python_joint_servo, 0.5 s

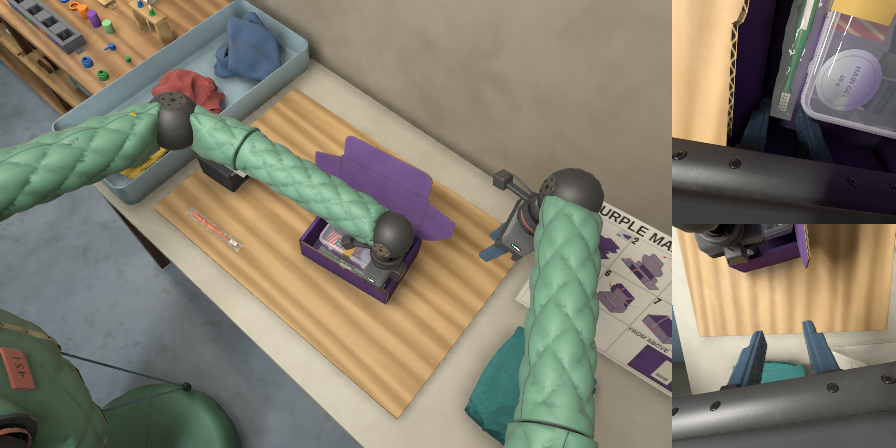R joints 88 52 -86 82 106 -91 -72, 864 -371 262, -16 28 -95, 97 24 -10, 40. L joints 73 6 -92 80 79 -84 -2, 738 -223 33, -9 -2 -100, 97 22 -9, 28. Torso joints 700. Base. Camera 376 -477 1108, 32 35 -88, 72 -69 -1
right.servo_j([1.532, 0.901, -1.508, 1.433, 1.858, -1.591, -1.257])
right.gripper.move(0.040)
left.servo_j([1.277, 0.097, -1.600, 1.402, 1.371, -1.459, -0.033])
left.gripper.move(0.028)
torso.move(0.700)
base.move(0.000, 0.000, 0.000)

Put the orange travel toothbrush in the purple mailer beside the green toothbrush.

left.servo_j([1.277, 0.095, -1.599, 1.397, 1.371, -1.459, -0.036])
